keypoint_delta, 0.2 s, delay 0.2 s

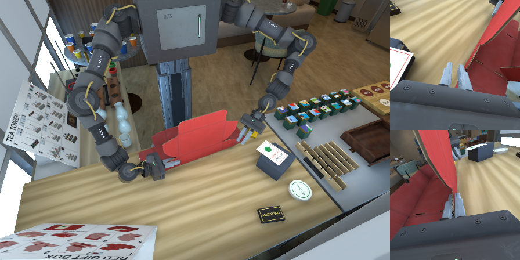R -76 740 482, 87 24 43, 44 0 -90, 3. L 223 731 591, -54 64 -55, -72 0 70, 15. Base. Camera 787, 0 74 67, 100 -1 0

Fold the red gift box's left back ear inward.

R500499500501503496498503504 L465500503473501528522501477 B500500500
